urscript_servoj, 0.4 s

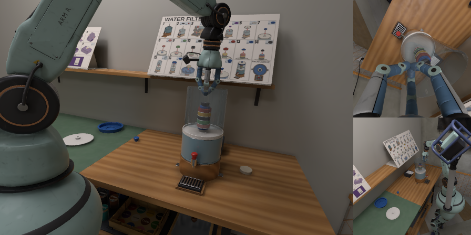R joints 39 19 88 10 67 -50, 430 -301 377, 11 4 -99, 98 14 11, 0, tips 0 -13 145, 5 1 144, -4 0 144. Torso joints 314. Base. Camera -274 -437 484, 90 32 -29, 35 -94 5
servoj([0.6720, 0.3329, 1.5291, 0.1674, 1.1617, -0.8729])
rq_move(255)
set_thumb([0.000, -0.013, 0.145])
set_index([0.005, 0.001, 0.144])
set_middle([-0.004, 0.000, 0.144])
set_torso([0.314])
set_base([0.000, 0.000, 0.0000])

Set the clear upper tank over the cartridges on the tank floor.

servoj([0.6496, 0.3725, 1.4973, 0.1520, 1.1682, -0.8441])
rq_move(182)
set_thumb([0.000, 0.017, 0.124])
set_index([-0.030, -0.017, 0.107])
set_middle([0.030, -0.018, 0.107])
set_base([0.000, 0.000, -0.0001])
